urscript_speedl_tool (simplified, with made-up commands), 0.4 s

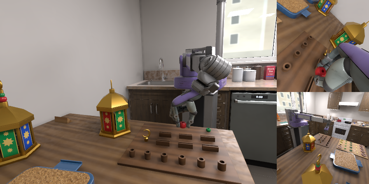R 150 228 523, 0 100 0, -93 0 36, 19, tips 15 27 122, 23 60 122, 6 62 123, -8 29 68, -17 31 60. Base. Camera 1200, -1 19 98, 100 6 0

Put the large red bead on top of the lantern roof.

speedl(in_tool([-0.061, 0.198, -0.127, 0.00, -0.02, -0.11]), a=5)
rq_move(244)
set_thumb([0.000, 0.000, 0.000])
set_index([0.000, 0.000, 0.000])
set_middle([-0.001, -0.003, 0.000])
set_ring([0.000, 0.000, -0.006])
set_little([0.000, -0.001, -0.008])
set_base([0.000, 0.000, 0.000])
